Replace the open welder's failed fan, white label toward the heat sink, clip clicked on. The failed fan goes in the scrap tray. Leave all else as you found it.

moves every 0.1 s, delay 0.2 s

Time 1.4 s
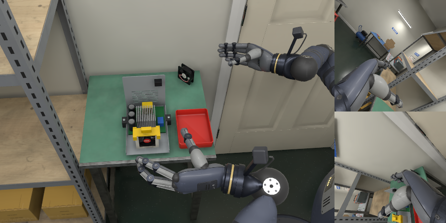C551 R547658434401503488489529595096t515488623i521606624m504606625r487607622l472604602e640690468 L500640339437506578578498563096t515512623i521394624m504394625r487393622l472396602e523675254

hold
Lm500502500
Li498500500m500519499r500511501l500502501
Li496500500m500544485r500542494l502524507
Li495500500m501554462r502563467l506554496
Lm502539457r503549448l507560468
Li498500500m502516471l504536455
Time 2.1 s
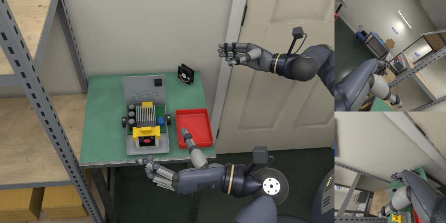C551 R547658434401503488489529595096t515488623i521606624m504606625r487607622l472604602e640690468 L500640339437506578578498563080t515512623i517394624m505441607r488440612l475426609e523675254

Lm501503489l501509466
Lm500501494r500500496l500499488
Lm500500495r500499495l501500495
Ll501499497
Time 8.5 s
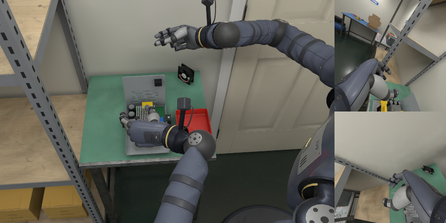C551 R495656444405531490503538593035t515522624i524572625m506572625r490540566l479539559e594666471 L481666383472539588595500530031t515486625i515423625m506456574r490460566l479461559e498664273

R510535493511499496500 L502547512493507498500e503514502
R510533493510499496500e507491505 L502544511493507498500e503514503
R510532493510499497500e504465510 L502542510494506499500e503513504
R510530494509499497500e498452508 L502542510494506499500e502512506
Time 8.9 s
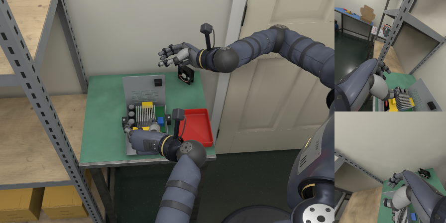C551 R498674441408539495504520598038t515520625i524573625m506573625r490540566l479539560e597669471 L482689389484550585598500518034t515486625i515420625m506456574r490460566l479461560e500673275

R510530495508499496500e491450502 L502542511494506499500e502512507
R508525496507499497500e488459497 L502534509495505500500e502510507
R505517498505499497500e489472495 L502523505497503500500e501506505
R503509499e493484496 L501512502498502500500e500503502
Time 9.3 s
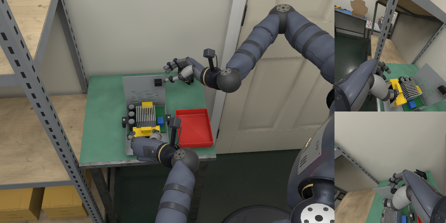C551 R502685439409542499503508600038t515520625i524573625m506573625r490540566l479539560e595653473 L483706393491556582599500511034t515486625i515420625m506456574r490460566l479461560e500677277

R502503500501500499500 L500504501
hold
hold
L500505509t500498500i500502501
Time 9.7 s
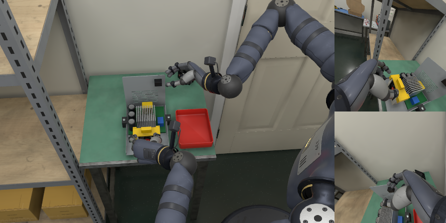C551 R503689439410543500502504600038t515520625i524573625m506573625r490540566l479539560e592645472 L484710394494558581600500508034t515486625i515420625m506456574r490460566l479461560e501679278

L501510517
L501512520i500502500
L501511518
L500510514
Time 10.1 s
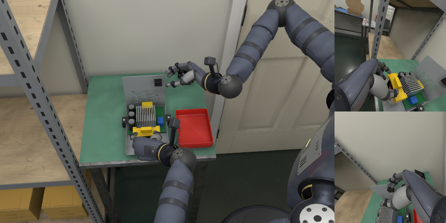C551 R503689439410544500502504600038t515520625i524573625m506573625r490540566l479539560e592645472 L484714400494558581600500508031t515485625i515422626m506456574r490460566l479461560e501682284

L500508510
L500504505
hold
hold
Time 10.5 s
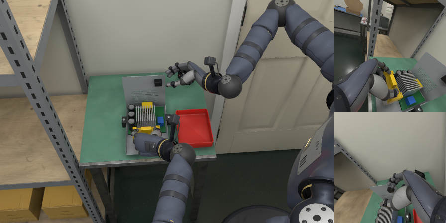C551 R503689439410544500502504600038t515520625i524573625m506573625r490540566l479539560e592645472 L484717405494558581600500508031t515485625i515422625m506456574r490460566l479461560e501685289

Lt500495500i500505500
hold
Lt500495500i500505500
Lt500496500i500505500
Lt500495500i500505500
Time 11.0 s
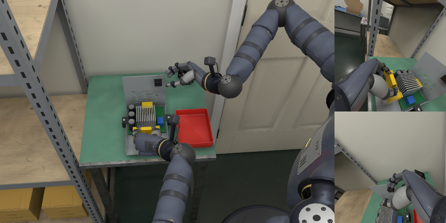C551 R503689439410544500502504600038t515520625i524573625m506573625r490540566l479539560e592645472 L484717405493558581600500508024t515480625i515427625m506456574r490460566l479461560e501685289

Lt500495500i500505500
Lt500493499i501507499
Lt502476493i504524493m500500497r500500497l500500498
Lt504461483i506538483
Lt505456479i507542478m500500497r500500497l501500497
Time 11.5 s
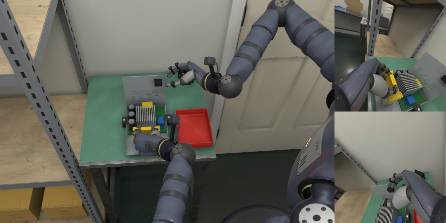C551 R503689439410544500502504600038t515520625i524573625m506573625r490540566l479539560e592645472 L484717405493558581600500508018t516476625i516431626m506456574r490460566l479461559e501685289

Lt505456479i507543478m500500497r500500497
Lm500500497r500500497l501499498
Li508543478m500500497r500500497l500500498
Lm500500497r500500497l500500498
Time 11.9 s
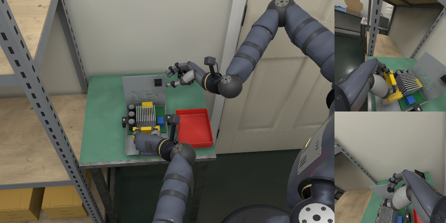C551 R503689439410544500502504600038t515520625i524573625m506573625r490540566l479539560e592645472 L484717405493558581600500508016t515475624i515431625m506456570r490460562l479461556e501685289

hold
L499496500m500500497r500499497l500499498
L499490500e497492501
L499482500e495488501
